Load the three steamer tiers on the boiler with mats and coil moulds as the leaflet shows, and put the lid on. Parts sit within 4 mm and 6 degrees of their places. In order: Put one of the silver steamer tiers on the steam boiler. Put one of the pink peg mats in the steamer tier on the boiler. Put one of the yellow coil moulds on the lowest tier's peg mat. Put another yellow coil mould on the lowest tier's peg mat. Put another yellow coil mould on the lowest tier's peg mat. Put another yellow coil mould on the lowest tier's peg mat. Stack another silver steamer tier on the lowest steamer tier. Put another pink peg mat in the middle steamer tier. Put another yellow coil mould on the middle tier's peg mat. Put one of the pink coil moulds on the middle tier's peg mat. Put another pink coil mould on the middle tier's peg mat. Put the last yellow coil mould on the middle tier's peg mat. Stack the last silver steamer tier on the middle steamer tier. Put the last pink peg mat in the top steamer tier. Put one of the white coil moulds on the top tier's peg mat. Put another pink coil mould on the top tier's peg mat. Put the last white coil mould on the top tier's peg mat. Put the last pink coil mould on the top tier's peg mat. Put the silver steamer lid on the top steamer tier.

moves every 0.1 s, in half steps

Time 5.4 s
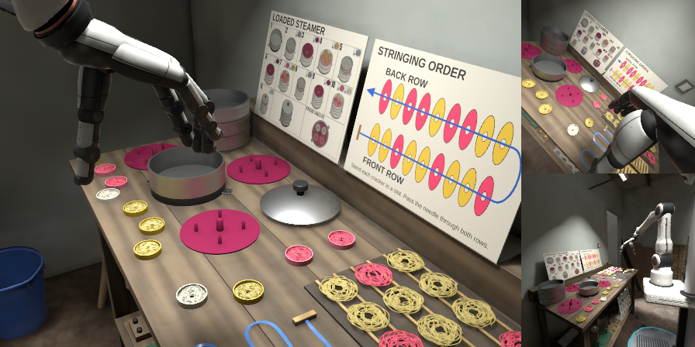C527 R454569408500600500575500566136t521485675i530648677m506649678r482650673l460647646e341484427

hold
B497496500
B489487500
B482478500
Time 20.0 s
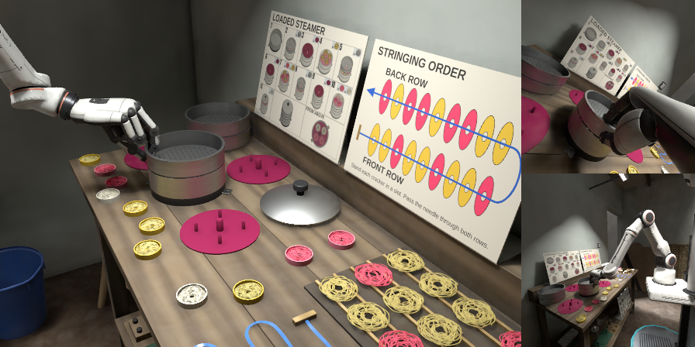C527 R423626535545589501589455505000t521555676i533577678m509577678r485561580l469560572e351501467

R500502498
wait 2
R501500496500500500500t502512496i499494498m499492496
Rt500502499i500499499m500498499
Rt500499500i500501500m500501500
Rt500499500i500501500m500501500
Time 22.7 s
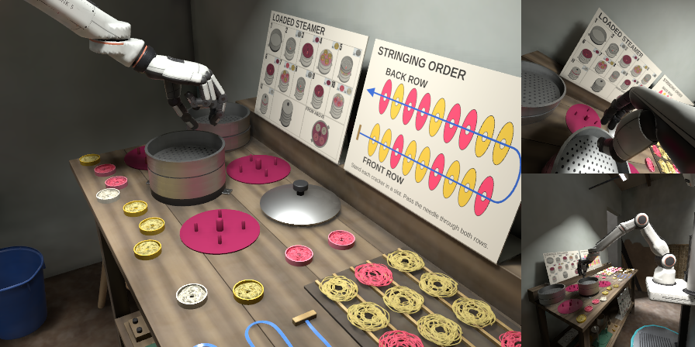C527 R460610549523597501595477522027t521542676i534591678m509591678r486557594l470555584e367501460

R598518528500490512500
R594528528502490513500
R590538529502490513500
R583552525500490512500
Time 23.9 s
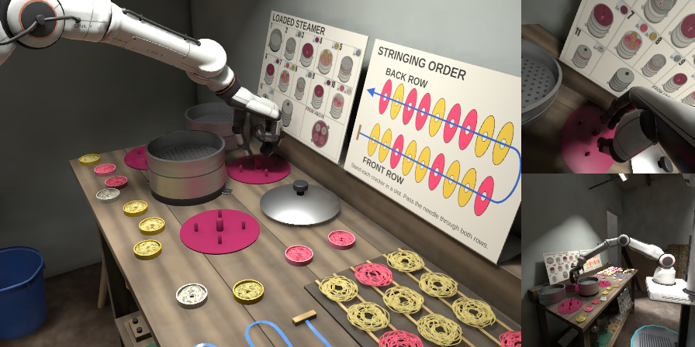C527 R491636559500600499592500538027t521542676i534591678m509591678r486557594l470555584e395533473

hold
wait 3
R498500500
hold
R498498498
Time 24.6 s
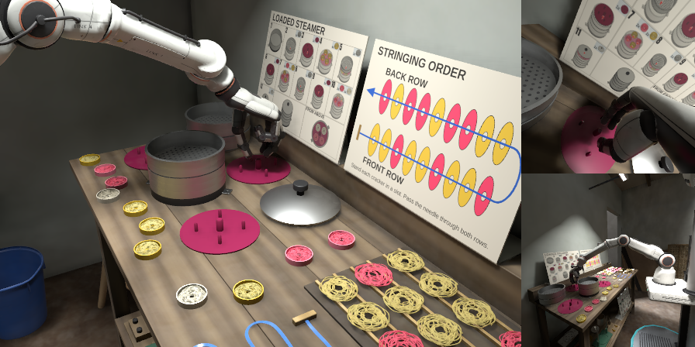C527 R491637560500600500592500538027t521542676i534591678m509591678r486557594l470555584e395533473

hold
hold
R503506505500498500500
R505514513500496500500
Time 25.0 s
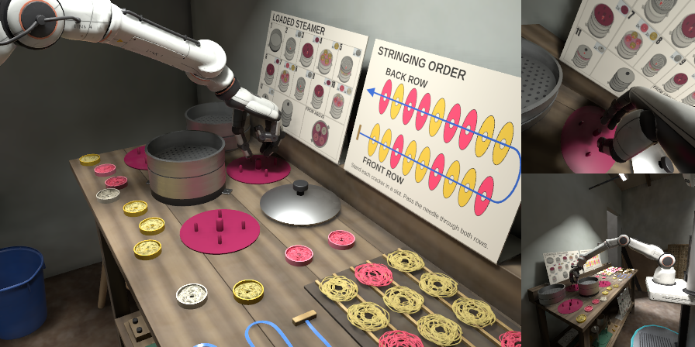C527 R491637560500600500592500538027t521542676i534591678m509591678r486557594l470555584e395534474

R504524511
R501528504502498500500
R500526498
R501520496
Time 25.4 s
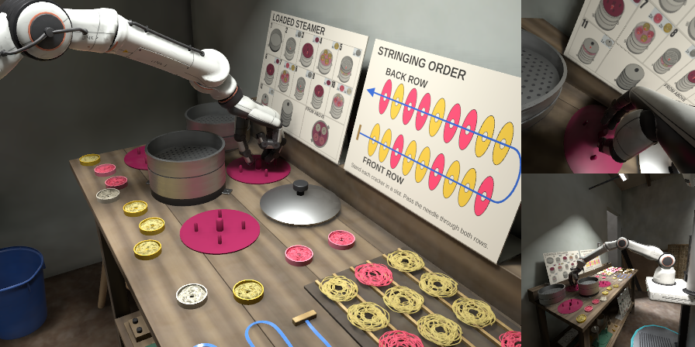C527 R492643562499600500591501540027t521542676i534591678m509591678r486557594l470555584e397539475

R498510498
hold
hold
Rt500501500i500498500m500498500
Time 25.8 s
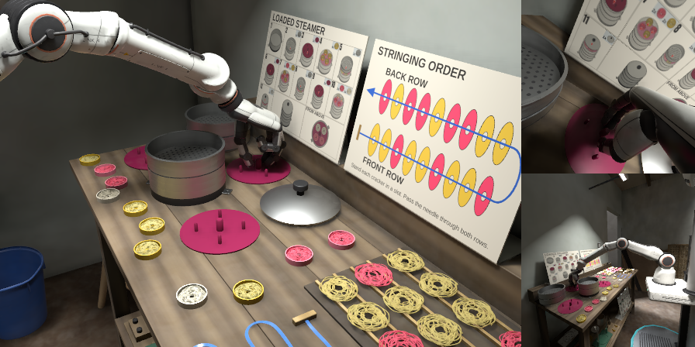C527 R492645562500600500591500540027t521542676i534591678m509591678r486557594l470555584e397539475

Rt500504500i500495500m500495500
Ri500495500m500495500
Rt500504500i500495500m500495500
Rt500503500i500495500m500495500
